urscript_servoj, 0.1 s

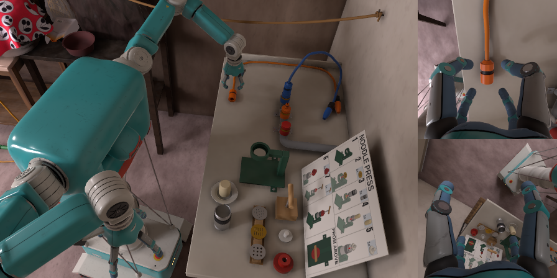R joints 127 92 -90 118 -54 102 142, 327 -329 376, 0 0 -100, 0 100 0, 126, tips 0 -73 123, 72 0 123, 0 72 123, -72 0 123. L joints 50 107 -72 108 94 -63 -109, 333 579 84, 1 10 -99, 56 82 9, 63, tips 0 38 123, 38 0 123, 0 -38 123, -38 0 123. Torso joints 403. Base. Camera 592 -576 1147, -19 60 -78, 95 31 1
servoj([2.2085, 1.6119, -1.5679, 2.0534, -0.9350, 1.7725, 2.4843]) # right
rq_move(0) # right
set_thumb([0.000, -0.073, 0.123]) # right
set_index([0.072, 0.000, 0.123]) # right
set_middle([0.000, 0.072, 0.123]) # right
set_ring([-0.072, 0.000, 0.123]) # right
servoj([0.8732, 1.8702, -1.2638, 1.8768, 1.6389, -1.0986, -1.9092]) # left
rq_move(127) # left
set_thumb([0.000, 0.038, 0.123]) # left
set_index([0.038, 0.000, 0.123]) # left
set_middle([0.000, -0.038, 0.123]) # left
set_ring([-0.038, 0.000, 0.123]) # left
set_torso([0.403])
set_base([0.000, 0.000, 0.0000])

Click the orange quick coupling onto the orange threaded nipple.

servoj([0.8716, 1.8777, -1.2597, 1.8557, 1.7698, -1.0886, -1.9315]) # left
rq_move(128) # left
